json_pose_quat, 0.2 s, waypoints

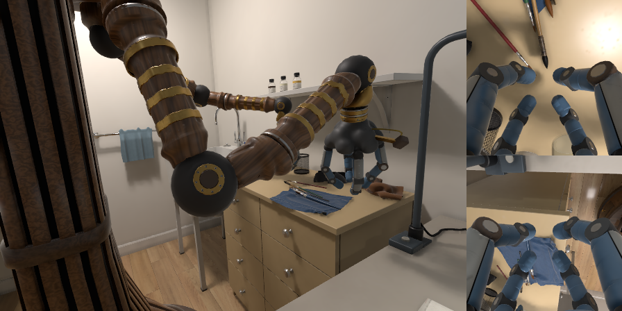R 575 -404 284, 21 14 -97, -69 72 -5, 40, tips 0 -30 179, 30 0 179, 0 30 178, -30 0 179. L 735 45 224, 0 1 -100, -92 -39 0, 41, tips 0 30 179, 30 0 179, 0 -30 179, -30 0 179. Base. Camera 0 -781 494, 48 86 -18, 86 -50 -7
{"right": {"position": [0.575, -0.404, 0.284], "rotation": [0.125, -0.371, 0.920, 0.025], "gripper": 0.040, "thumb": [0.000, -0.030, 0.179], "index": [0.030, 0.000, 0.179], "middle": [0.000, 0.030, 0.178], "ring": [-0.030, 0.000, 0.179]}, "left": {"position": [0.735, 0.045, 0.224], "rotation": [0.003, -0.834, 0.552, 0.002], "gripper": 0.041, "thumb": [0.000, 0.030, 0.179], "index": [0.030, 0.000, 0.179], "middle": [0.000, -0.030, 0.179], "ring": [-0.030, 0.000, 0.179]}, "base": [0.000, 0.000, 0.000]}

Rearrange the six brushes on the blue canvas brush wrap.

{"right": {"ring": [-0.030, 0.000, 0.178]}, "left": {"position": [0.734, 0.042, 0.226], "rotation": [0.003, -0.873, 0.488, 0.003], "gripper": 0.040, "thumb": [0.000, 0.029, 0.178]}}
